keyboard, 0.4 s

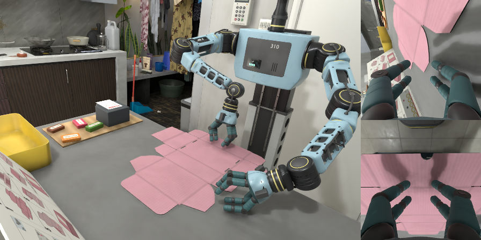R 207 483 904, -18 97 -19, 75 0 -67, 40, tips 18 -28 131, 19 28 131, -19 28 131, -19 -28 131. L 165 471 550, -82 54 16, 52 84 -17, 40, tips 18 28 131, 19 -28 131, -19 -28 131, -19 28 131. Base. Camera 1334, 3 40 91, 100 -8 0

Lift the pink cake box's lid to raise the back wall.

R> a1 f12
